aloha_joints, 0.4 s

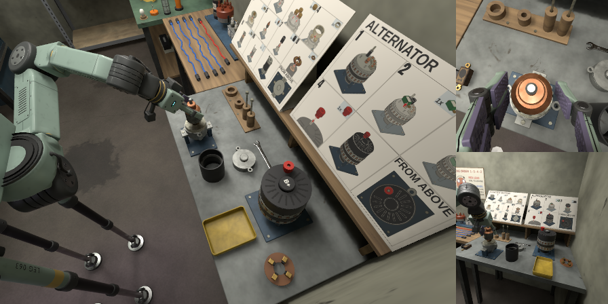R joints -93 102 64 138 96 85 111, 625 145 153, 54 19 -82, 33 -94 -1, 59. Torso joints 583. Base. Camera 562 -398 679, 17 54 -82, 93 -35 -4
[-1.619, 1.778, 1.117, 2.416, 1.668, 1.481, 1.942, 0.49, 0.583, 0.000, 0.000, 0.000]

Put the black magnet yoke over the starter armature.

[-1.545, 1.900, 0.940, 2.314, 1.463, 1.567, 1.934, 0.77, 0.583, 0.000, 0.000, 0.000]
